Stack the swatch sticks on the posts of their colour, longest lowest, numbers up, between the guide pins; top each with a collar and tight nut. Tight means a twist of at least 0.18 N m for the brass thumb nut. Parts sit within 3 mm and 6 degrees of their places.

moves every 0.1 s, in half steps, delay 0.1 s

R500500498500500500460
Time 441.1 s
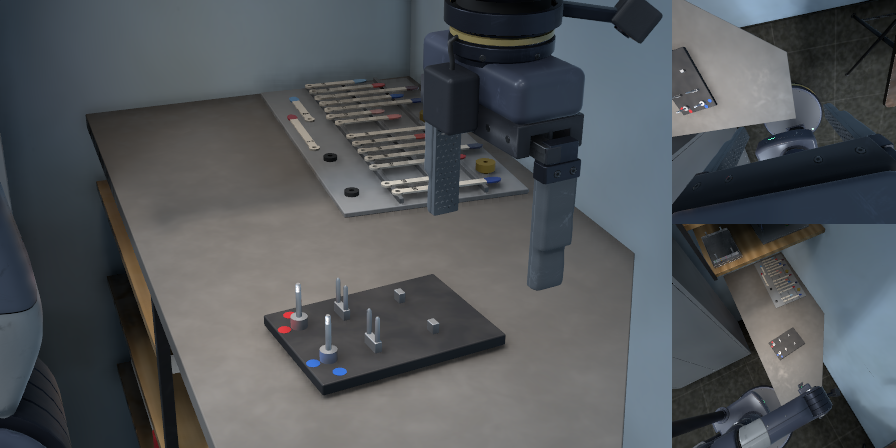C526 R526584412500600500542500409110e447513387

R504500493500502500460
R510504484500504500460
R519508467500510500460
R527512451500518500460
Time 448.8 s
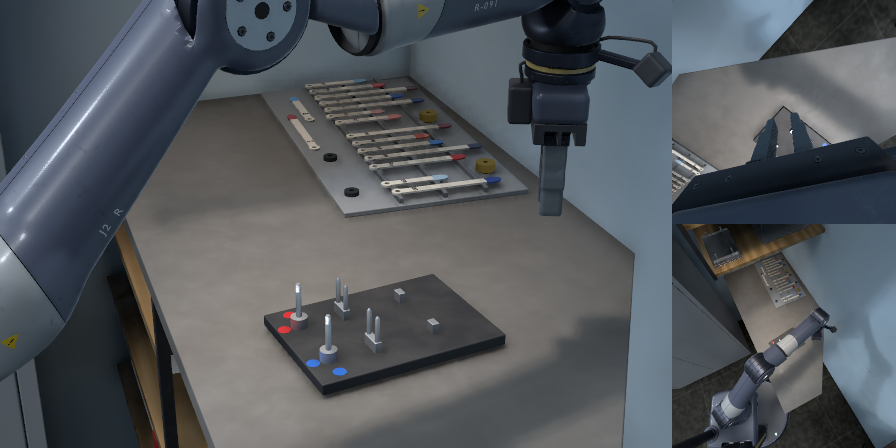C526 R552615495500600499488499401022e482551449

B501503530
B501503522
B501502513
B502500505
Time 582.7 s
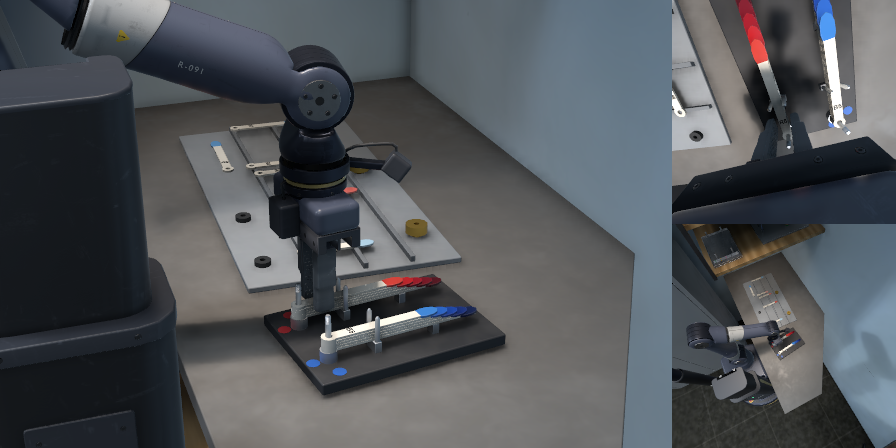C526 R497647505500600500542500409021e423549493

R499460504
R498454510
R497460530
R494476554500502500500
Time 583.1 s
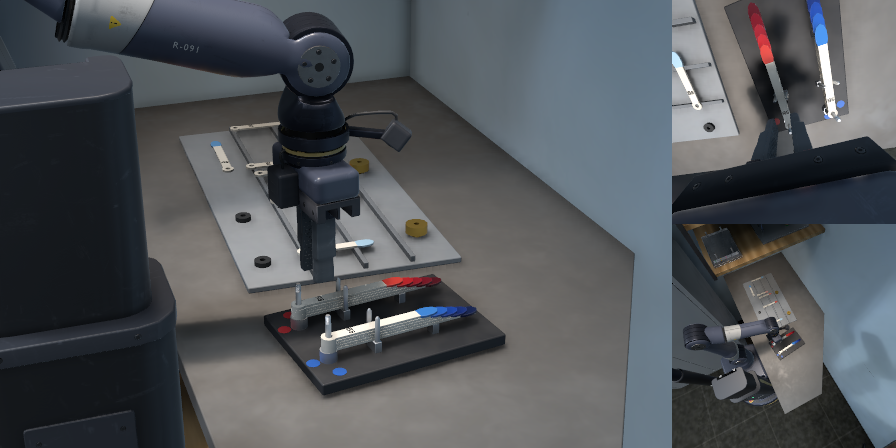C526 R497638507500600500542500409021e420549492

R493490580500504500500
R491500596500506500500
R489510604500508500500
R487516606502508500500
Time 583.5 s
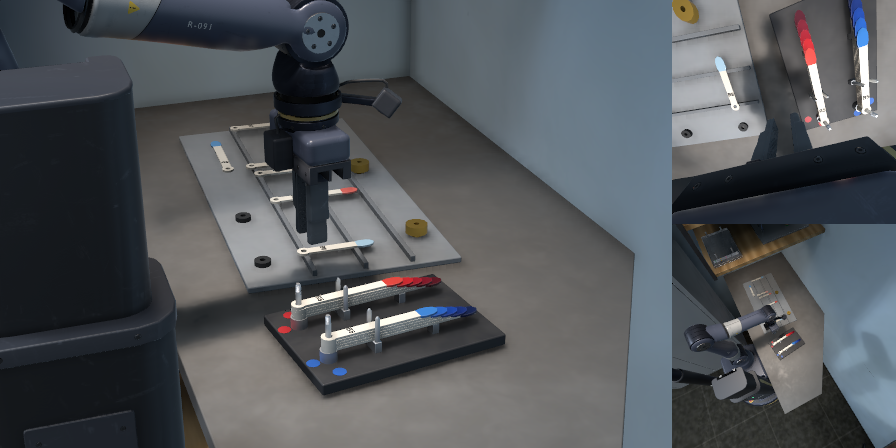C526 R495636525501600499539499408021e423549490

R487518606502508500500
R489518606502508500500
R488518608502508500500
R490516608502508500500
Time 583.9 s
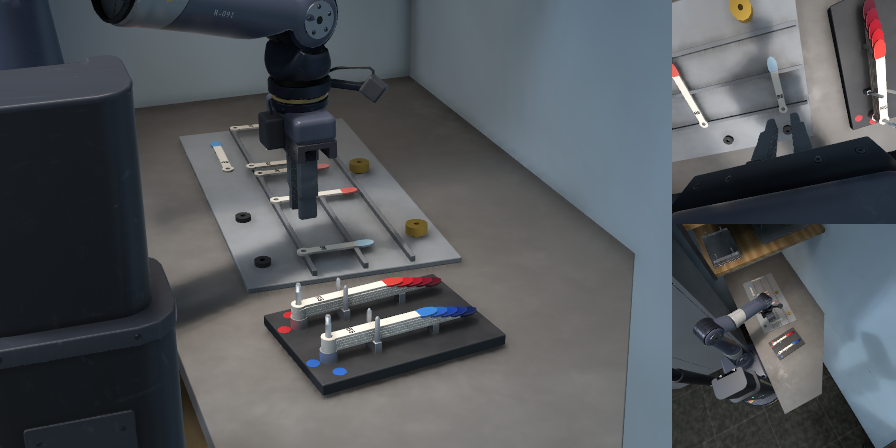C526 R493640548500600499533499406021e433549496

R490514608502506500500
R490512602502506500500
R490510592502506500500
R491510580502504500500
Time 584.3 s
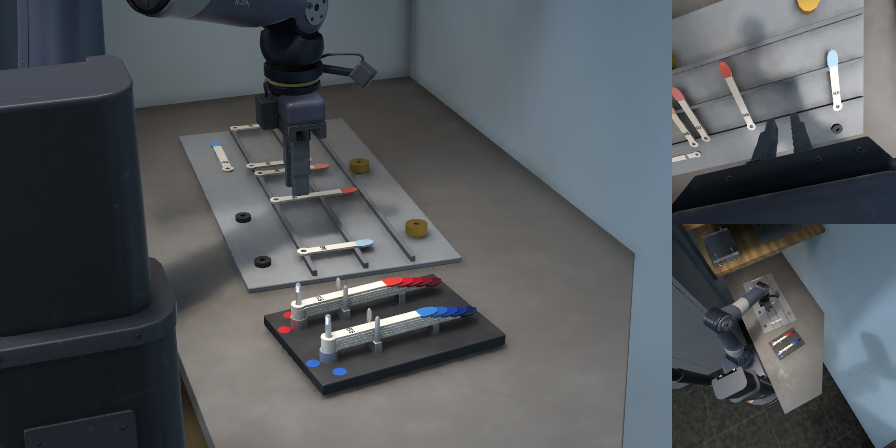C526 R491643570500600499528499404021e442550508

R494512564
R496512548502502500500
R498510528
R499508514
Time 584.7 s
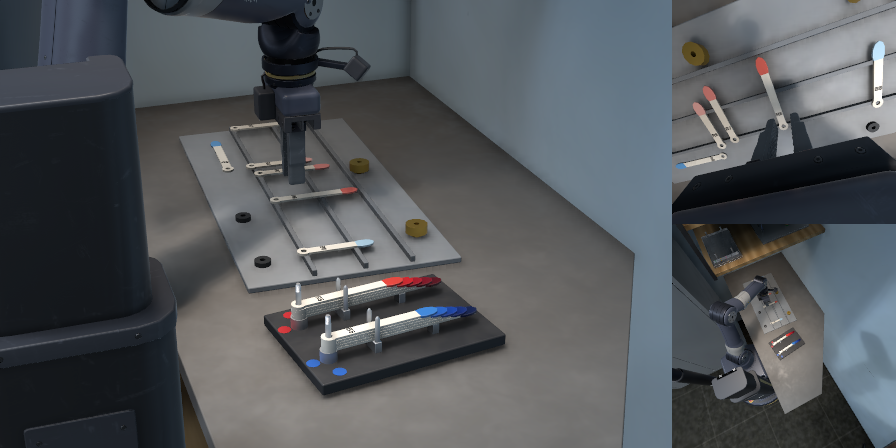C526 R490645583500600500526500404021e446553518

R499504506
R500502502
hold
hold
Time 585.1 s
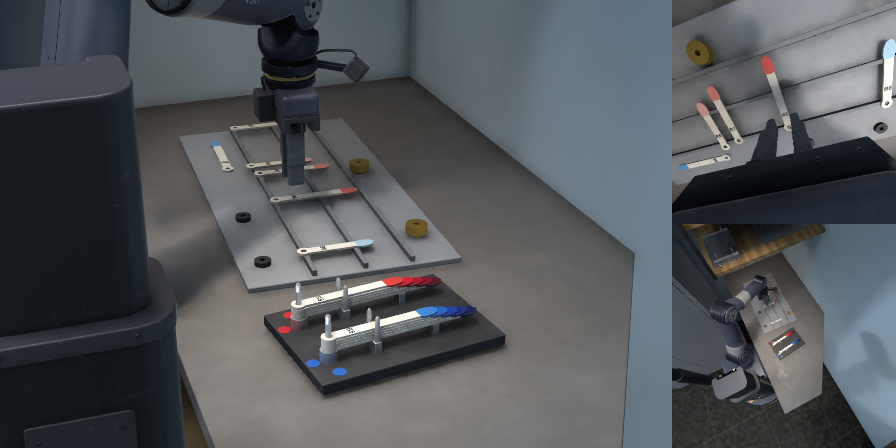C526 R490646584500600500526500404021e447554520

hold
hold
hold
R498498498
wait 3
R498510498
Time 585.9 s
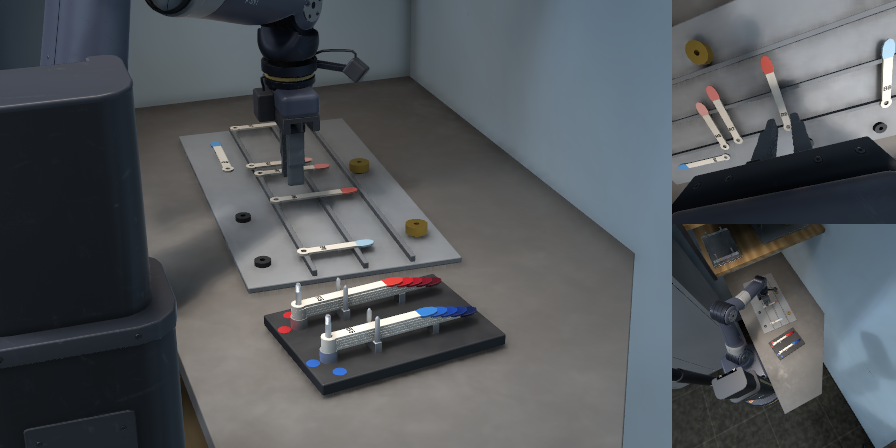C526 R489646584500600500526500404021e447554519

R497522497
R498526498
R498524498
R500518498
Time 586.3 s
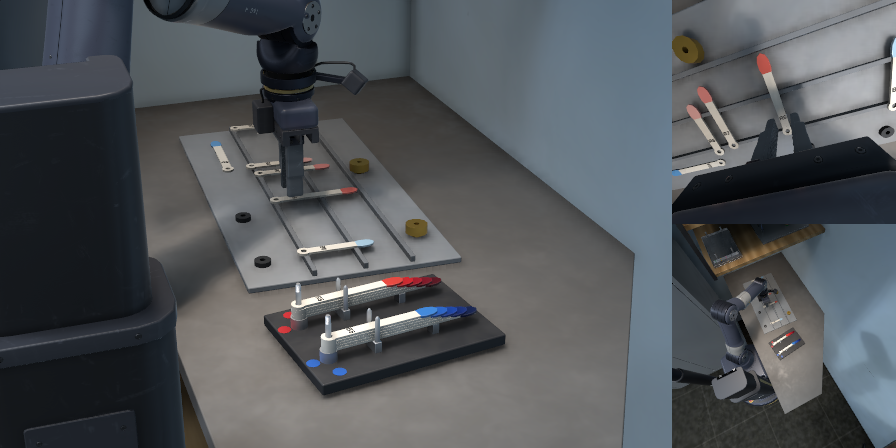C526 R489650583500600500526500404021e448554520

R500512500
hold
hold
R500500500500500500479
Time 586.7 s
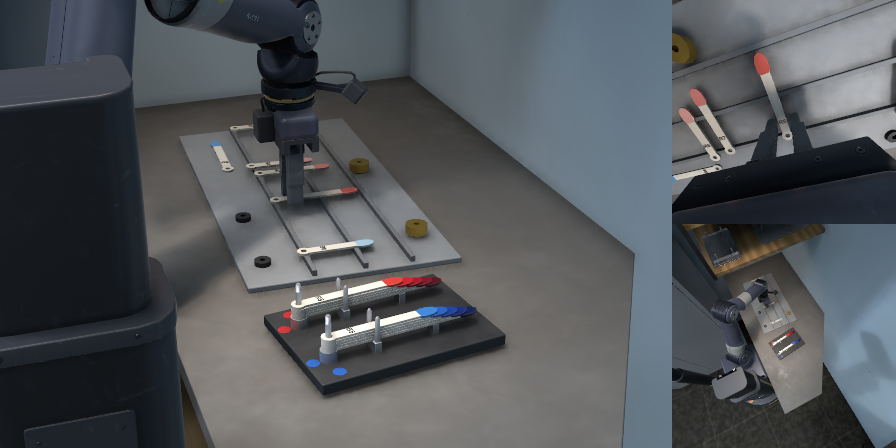C526 R489653583500600500526500404021e448555521

hold
hold
hold
hold
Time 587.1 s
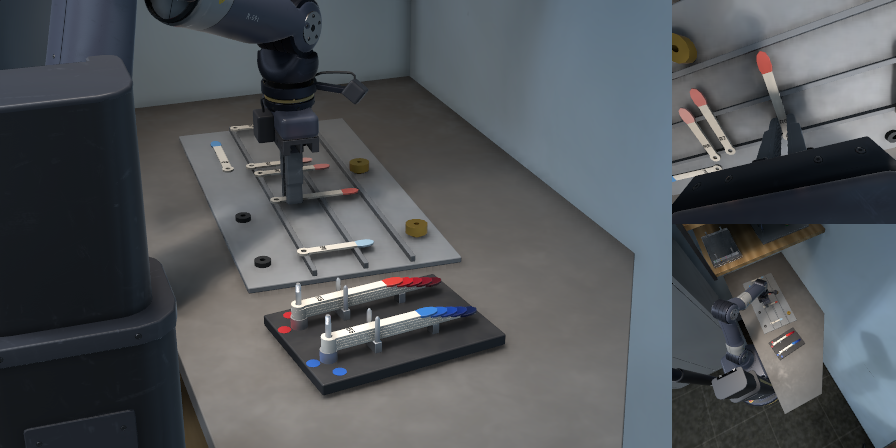C526 R489653583500600500526500404011e448555521

hold
R498488498
R499476496
R501462484
R505458466500498500500
